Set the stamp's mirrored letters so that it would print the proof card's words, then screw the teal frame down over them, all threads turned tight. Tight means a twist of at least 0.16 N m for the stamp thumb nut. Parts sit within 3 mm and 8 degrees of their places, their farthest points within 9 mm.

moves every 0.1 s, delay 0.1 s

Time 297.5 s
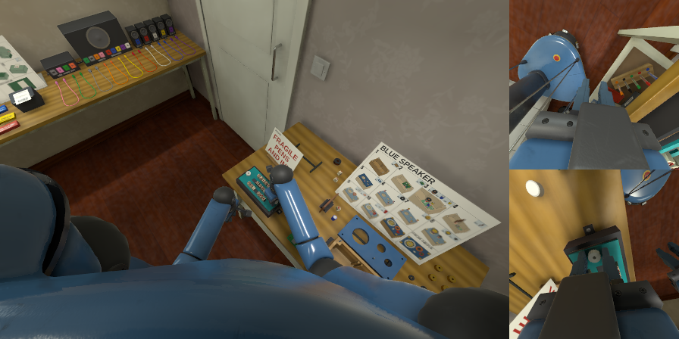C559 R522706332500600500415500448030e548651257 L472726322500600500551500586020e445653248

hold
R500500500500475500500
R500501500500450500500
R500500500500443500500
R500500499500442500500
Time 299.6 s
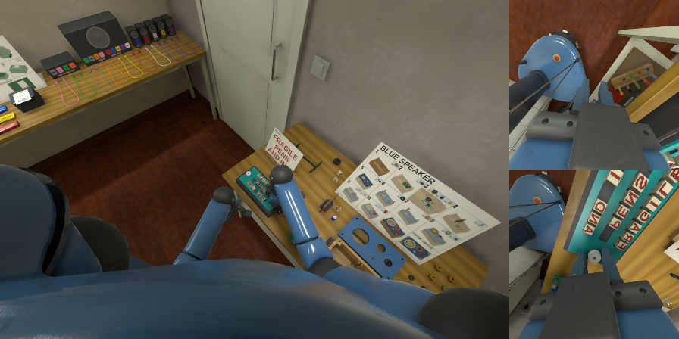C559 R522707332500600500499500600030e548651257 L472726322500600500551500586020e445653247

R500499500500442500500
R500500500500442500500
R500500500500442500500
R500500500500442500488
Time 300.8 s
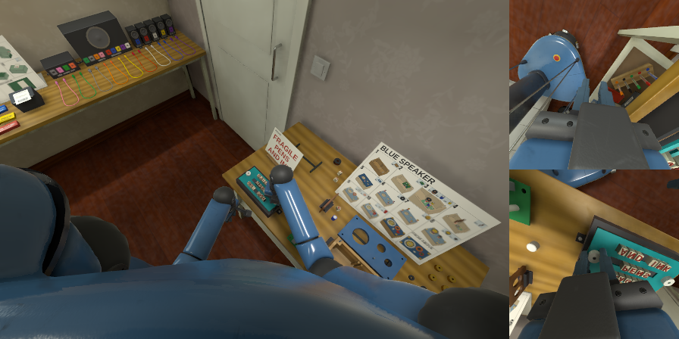C559 R522707332500600500408500539022e548651257 L472726322500600500551500586020e445653248

R500500500500558500500
R500499500500559500500
R500500500500558500500
R500500500500558500500
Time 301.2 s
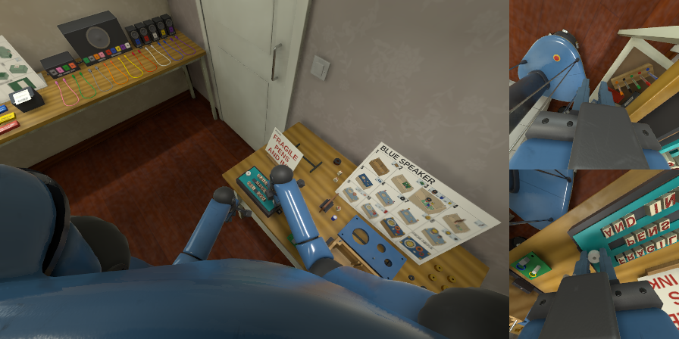C559 R522707332500600500484500599022e548651257 L472726321500600500551500586020e445653247

R500500500500558500500
R500500499500558500500
R500500499500558500500
R500499500500558500500
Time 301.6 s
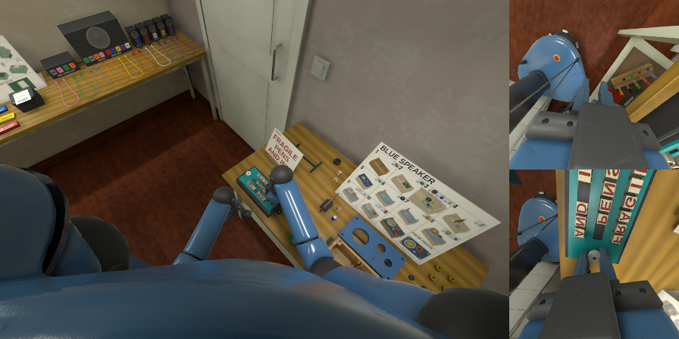C559 R522707332500600500567500574022e548651257 L472726321500600500551500586020e445653247

R500500500500558500500
R500500500500559500500
R500499500500559500500
R500499500500558500500
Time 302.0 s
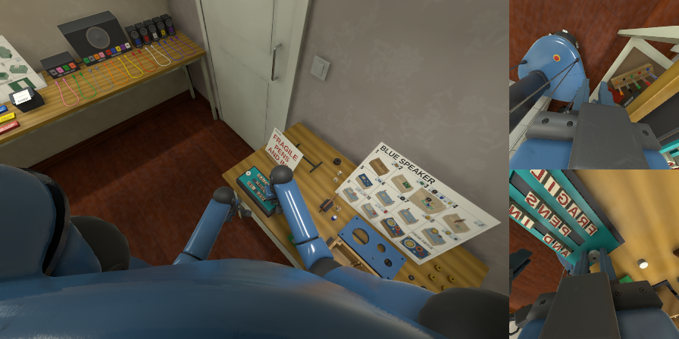C559 R522707332500600500600500494022e548651257 L472726322500600500551500586020e445653248

R500499500500558500500
R500499500500558500500
R500500499500558500500
R500500500500558500500
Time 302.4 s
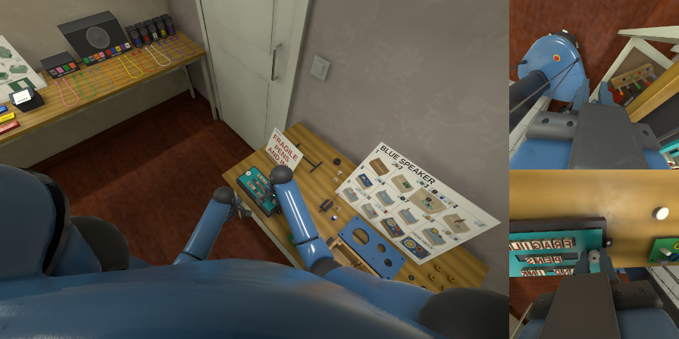C559 R522707332500600500558500418022e548651257 L472726322500600500551500586020e445653247

R500499500500558500500
R500499500500558500500
R500499500500558500500
R500499500500558500500
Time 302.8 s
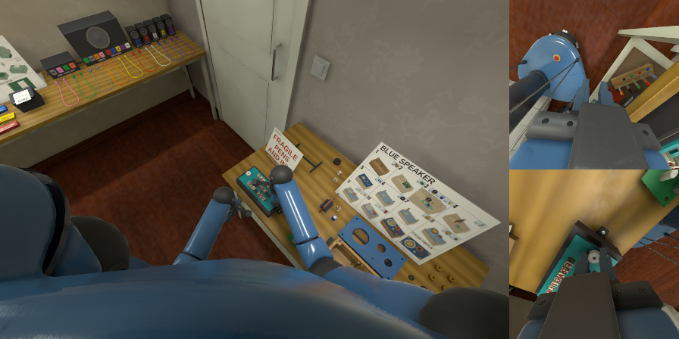C559 R522707332500600500473500404022e548651257 L472726321500600500551500586020e445653247

R500499500500559500500
R500499500500554500510
R500499500500533500508
R500499500500511500500
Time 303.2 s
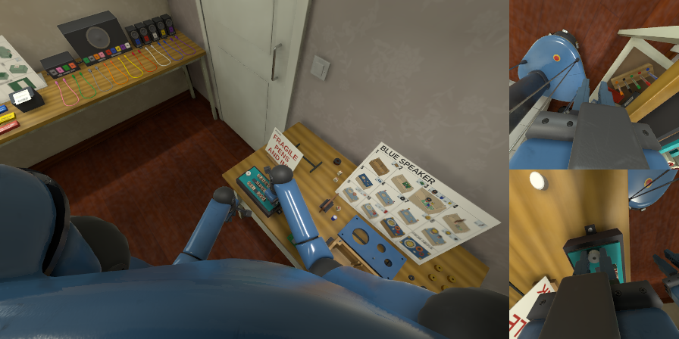C559 R522707332500600500417500444022e548651257 L472726322500600500551500586020e445653247

R499499500500502500500
hold
R500500499
hold
hold
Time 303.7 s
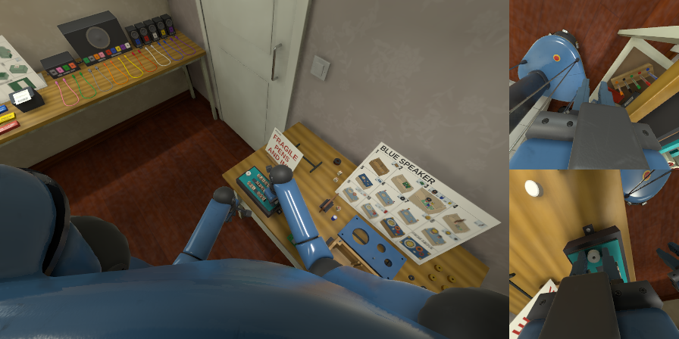C559 R522707332500600500414500448030e548651257 L472726322500600500551500586020e445653248

hold
R500500500500475500500
R500500500500450500500
R500500500500442501500
R500500500500442501500
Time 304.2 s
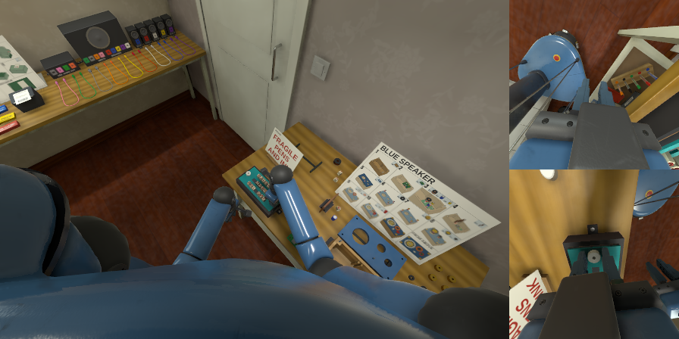C559 R522707332500600500449500414030e548651257 L472726322500600500551500586020e445653247

R501500500500442500500
R500499500500442500500
R500499500500442500500
R500500500500442500500
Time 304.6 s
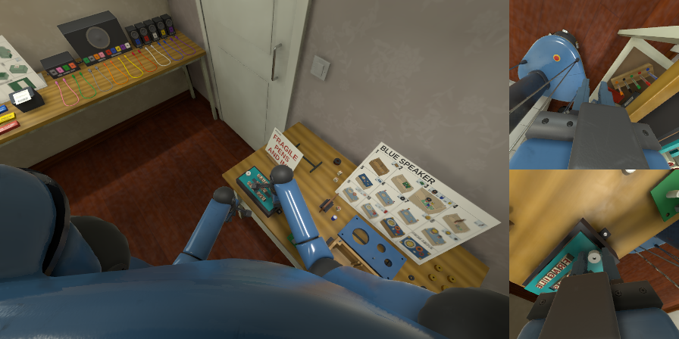C559 R522707332500600500535500406030e548651257 L472726322500600500551500586020e445653248

R500500500500442500500
R500500500500441500500
R500500500500441500500
R500500500500442500500
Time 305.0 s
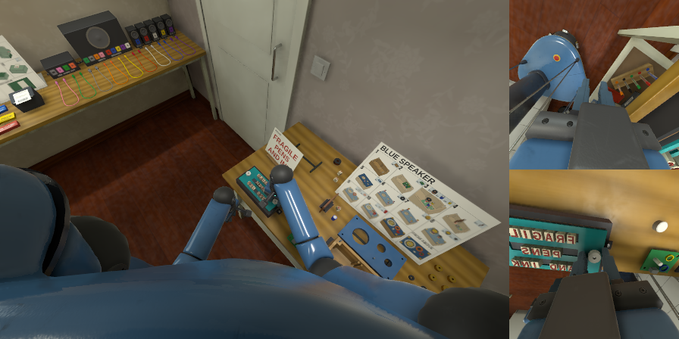C559 R522707332500600500591500458030e548651257 L472726322500600500551500586020e445653247

R500499500500442500500
R500499500500442500500
R500500499500442500500
R500500499500442500500
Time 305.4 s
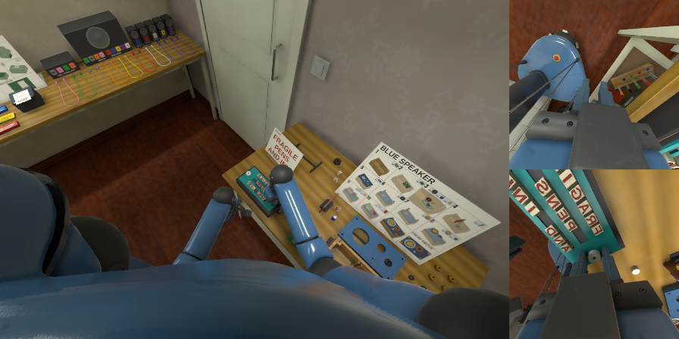C559 R522707332500600500584500554030e548651257 L472726322500600500551500586020e445653247

R500500500500442500500
R500500500500441500500
R500500500500442500500
R500499500500442500500
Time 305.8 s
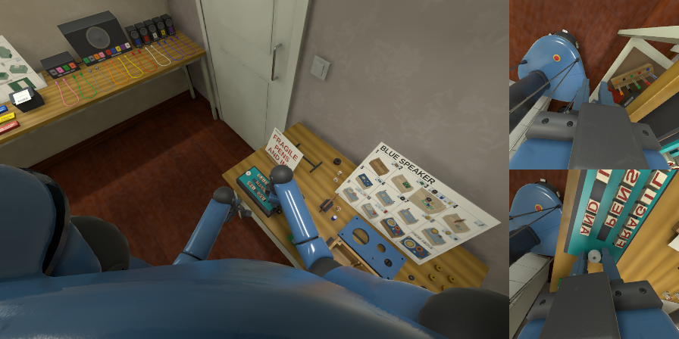C559 R522707332500600500510500600030e548651257 L472726322500600500551500586020e445653248

R500499500500442500500
R500500500500442500500
R500500500500442500500
R500500500500442500488
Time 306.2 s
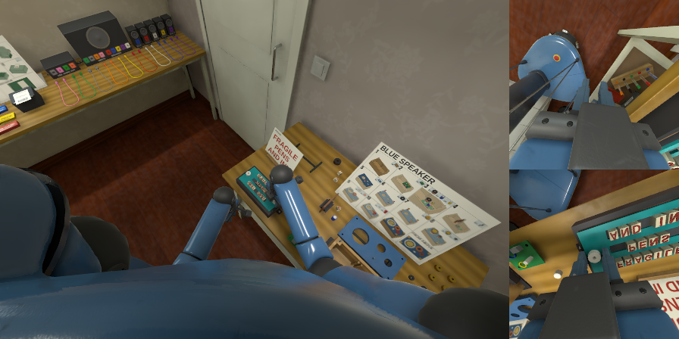C559 R522707332500600500429500570030e548651257 L472726322500600500551500586020e445653248

R500500500500442500500
R500500500500445501500
R500499500500466501500
R500499500500493500500
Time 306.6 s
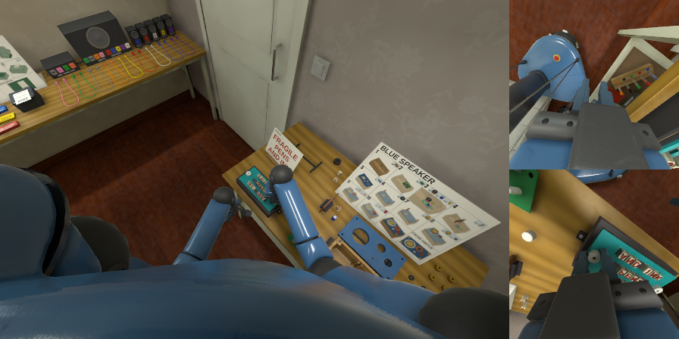C559 R522707332500600500400500501022e548651257 L472726322500600500551500586020e445653247

R500499500500523500500
R500499500500547500495
R500499500500557500500
R500499500500558500500
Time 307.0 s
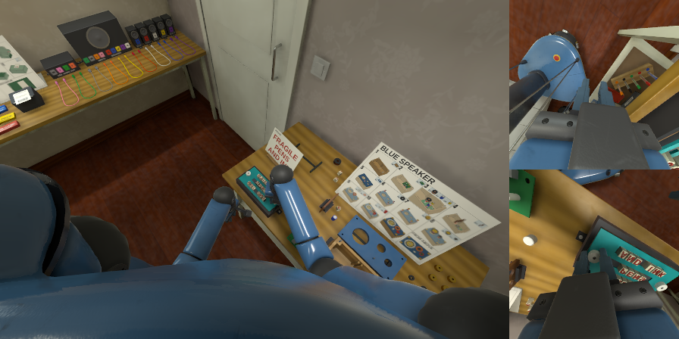C559 R522707332500600500404500528022e548651257 L472726322500600500551500586020e445653247

R500499500500558500500
R500499500500558500500
R500499499500558500500
R500499499500558500500
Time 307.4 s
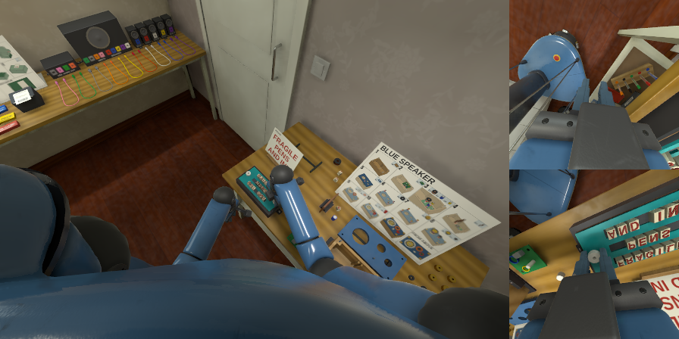C559 R522707332500600500462500592022e548651257 L472726322500600500551500586020e445653247

R500499500500558500500
R500499500499558500500
R500499500499559500500
R500499500500559500500
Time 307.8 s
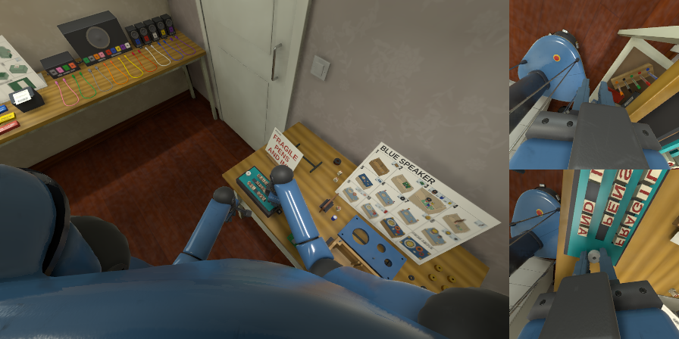C559 R522707332500600500558500582022e548651257 L472726322500600500551500586020e445653248

R500500499500558500500
R500499499499558500500
R500499500499558500500
R500499500500558500500
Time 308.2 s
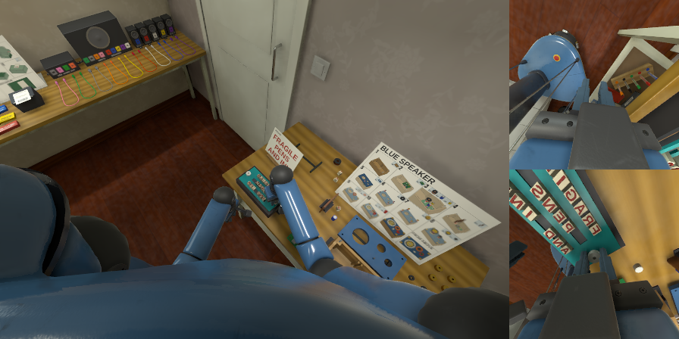C559 R522707332500600500600500506022e548651257 L472726321500600500551500586020e445653247

R500499500500558500500
R500499500500558500500
R500499500500558500500
R500499500500559500500
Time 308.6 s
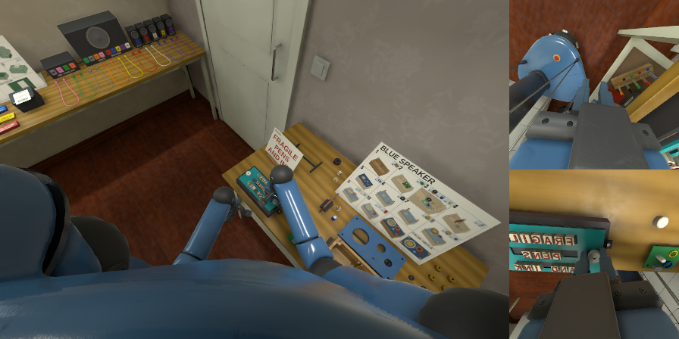C559 R522707332500600500575500434022e548651257 L472726321500600500551500586020e445653247

R500499500500558500500
R500499499500558500500
R500499499500558500500
R500499500500558500500
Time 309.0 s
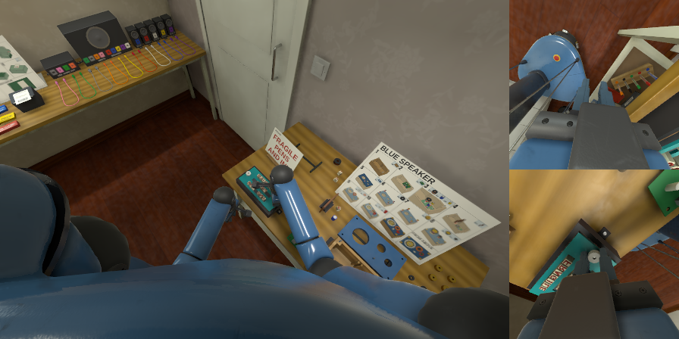C559 R522707332500600500484500401022e548651257 L472726321500600500551500586020e445653247

R500499500500558500500
R500499500500554500510
R500499500500534500507
hold
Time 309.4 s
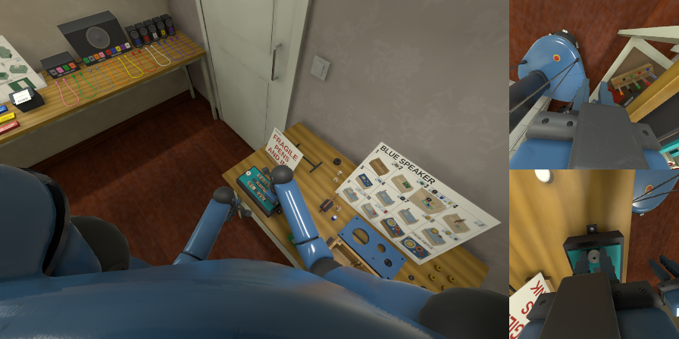C559 R522707332500600500421500439022e548651257 L472726322500600500551500586020e445653247

hold
R500500499
hold
hold
hold
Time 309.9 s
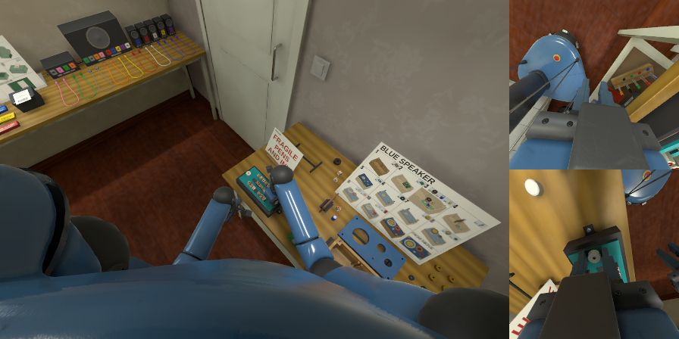C559 R522707332500600500415500447029e548651257 L472726322500600500551500586020e445653247

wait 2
R500500500499478500500
R500499500499456499500
R500499500500449500500
R499500500500448500500
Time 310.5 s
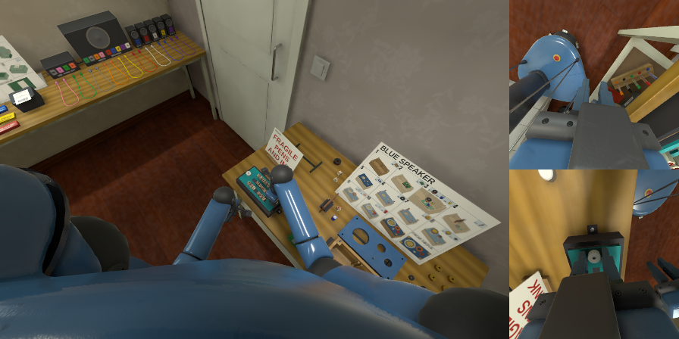C559 R522707332500600499437500423029e548651257 L472726322500600500551500586020e445653248

R500500500500447500500
R500499500500447501500
R500499500500448501500
R500500500500448500483
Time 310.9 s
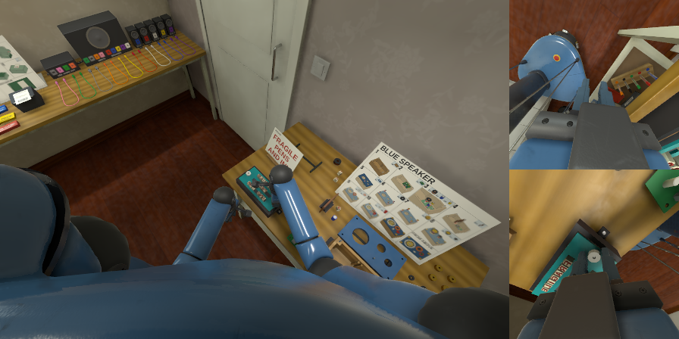C559 R522707332500600500522500402029e548651257 L472726322500600500551500586020e445653248

R500500500500447500500
R500500500500451500500
R500500500500470500500
R500500499500494500500
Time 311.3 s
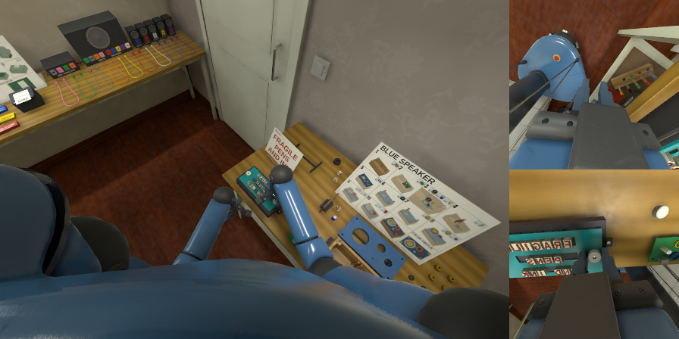C559 R522707332500600500582500443022e548651257 L472726322500600500551500586020e445653247

R500500499500523500500
R500500500500546500500
R500500500500556500500
R500500500500557500500
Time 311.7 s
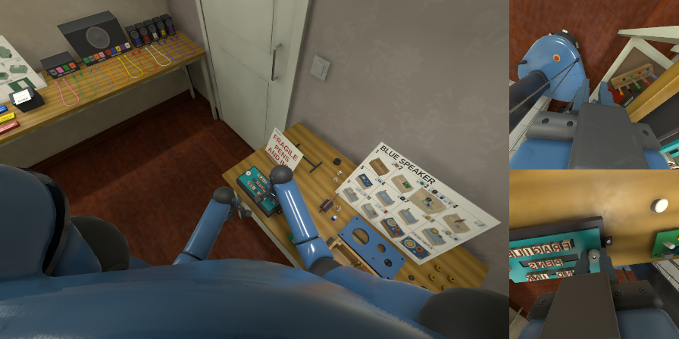C559 R522707332500600500559500419022e548651257 L472726321500600500551500586020e445653247

R500500500500557500500
R500500500500558499500
R500500500500558499500
R500500500500555500500
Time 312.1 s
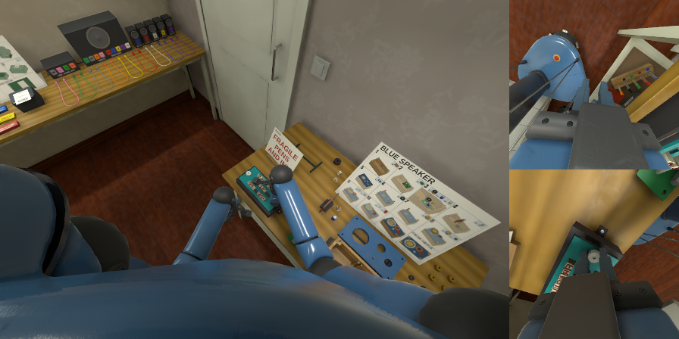C559 R522707332500600499477500403022e548651257 L472726322500600500551500586020e445653248

R501500500500535500500
R501500500500514500500
hold
R500500500
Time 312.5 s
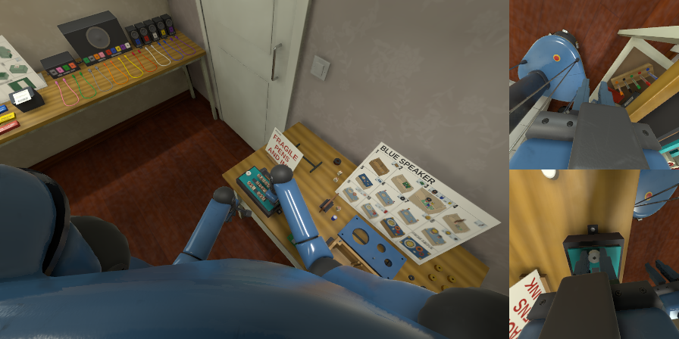C559 R522707332500600499432500427022e548651257 L472726322500600500551500586020e445653248

hold
hold
R500500500500508500500
R500500500500514500500
R500500500500511500500
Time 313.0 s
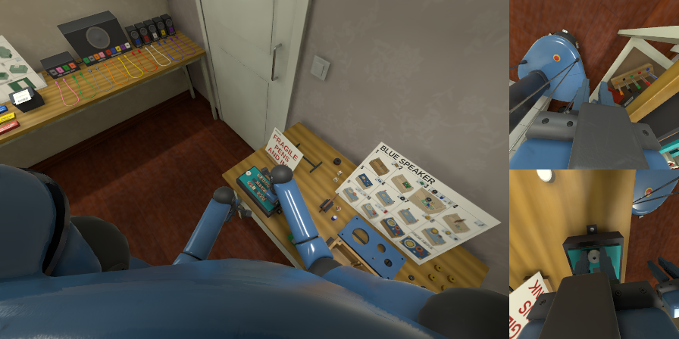C559 R522707332500600499425500434022e548651257 L472726322500600500551500586020e445653248

hold
hold
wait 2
R500500500500501500513
hold
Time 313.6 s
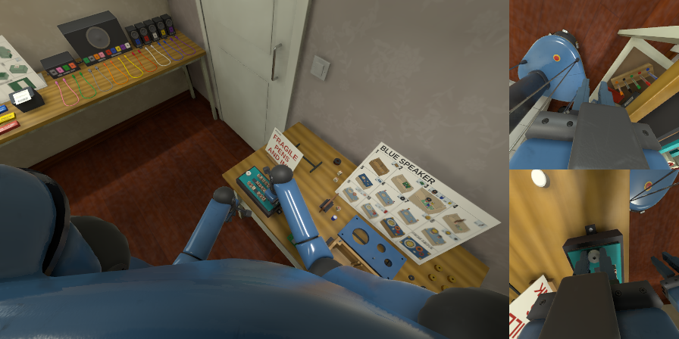C559 R522707332500600499423500437021e548651257 L472726322500600500551500586020e445653248

hold
hold
R500494500
R500484500
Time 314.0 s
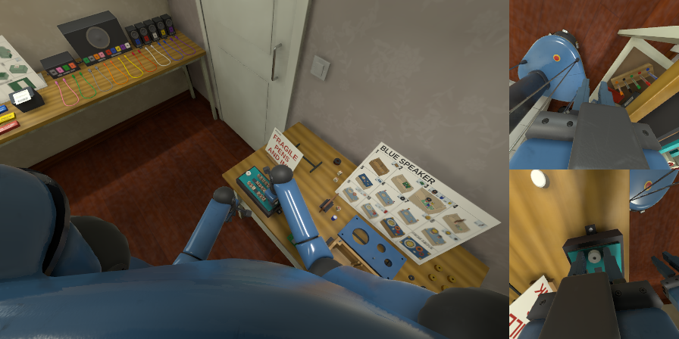C559 R522707332500600499422500437034e548651257 L472726322500600500551500586020e445653247

R498475499500496500500
R494470496501489500500
R491471493501484500500
R488477490501482500500
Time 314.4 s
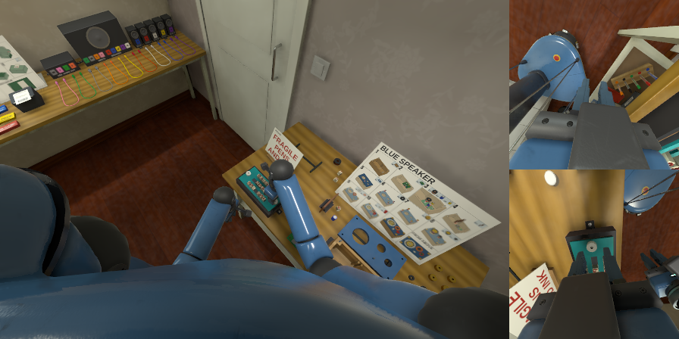C559 R520696331500600501430501429034e547651257 L472726321500600500551500586020e445653247

R486482489501482500500
R486484488501484501500
R488485490500487501500
R491488492500491500500
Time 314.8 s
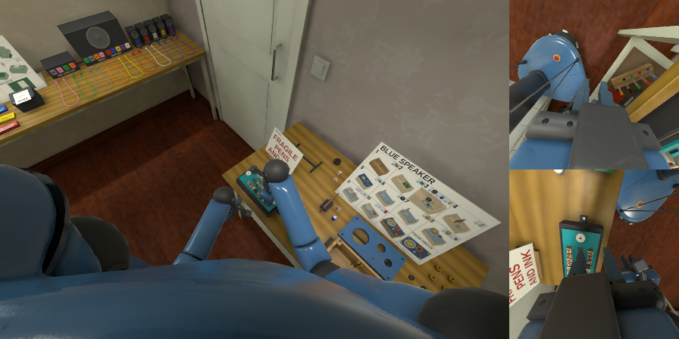C559 R514687326499600502452501412034e546651255 L472726322500600500551500586020e445653248

R494492496500495500500
R497497498
hold
hold
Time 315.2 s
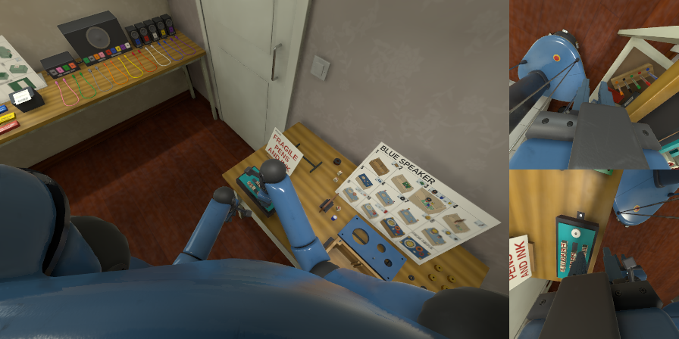C559 R512684325499600502456501410034e546651255 L472726322500600500551500586020e445653248

hold
hold
hold
hold
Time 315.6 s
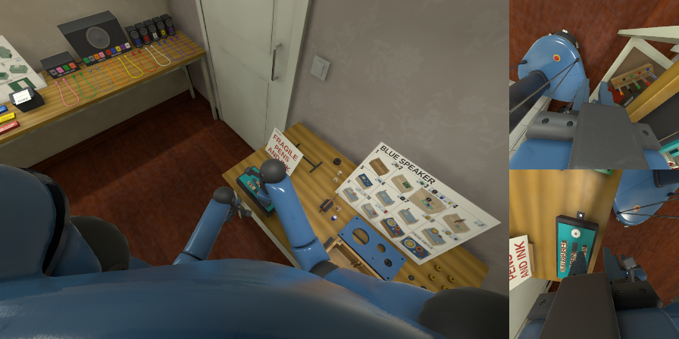C559 R512685325499600502456501410034e546651255 L472726322500600500551500586020e445653248

hold
hold
